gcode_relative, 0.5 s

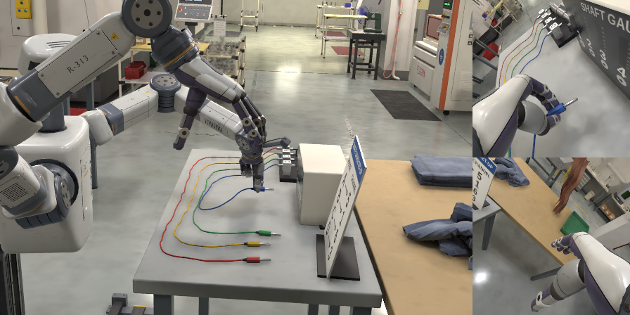R 402 -489 1312, 0 0 -100, 100 0 0, 96, tips 15 -12 123, 21 106 124, 4 106 125, -13 107 122, -28 104 102. L 608 359 917, 7 -1 -100, -14 -99 0, 10, tips 15 -35 124, 24 -60 125, 7 -60 125, -10 -42 57, -22 -41 51. Base. Camera 327 -1346 1562, 12 95 -30, 99 -11 3

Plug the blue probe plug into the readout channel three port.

T2 G91 G1 X0.6 Y29.2 Z0.1 A-0.2 B0.1 C-0.9 S0.0
T2 M100 (ring) 0.3 -1.7 -0.8
